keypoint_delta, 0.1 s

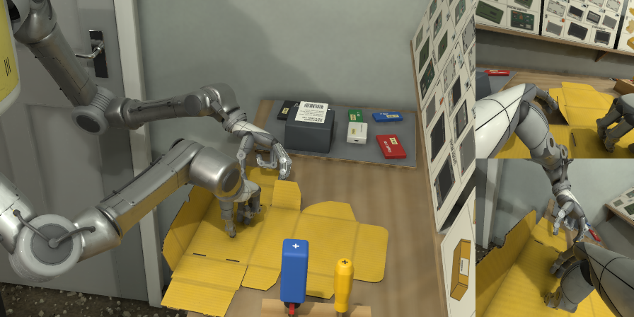R -8 861 1105, 0 100 0, 48 0 88, 37, tips 14 24 134, 26 78 136, 6 77 136, -10 43 71. L 52 832 1245, 1 72 -69, -100 4 2, 70, tips 12 -7 133, 26 -94 135, 7 -93 135, -11 -43 71. Base. Camera 880, 0 53 85, 100 1 0

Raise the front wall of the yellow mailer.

R501513499499500501496501493t501504499i500507501m500500501r500500500 L528492499469495516459523509t500500500i500500501m500500500r500500500 B500500500
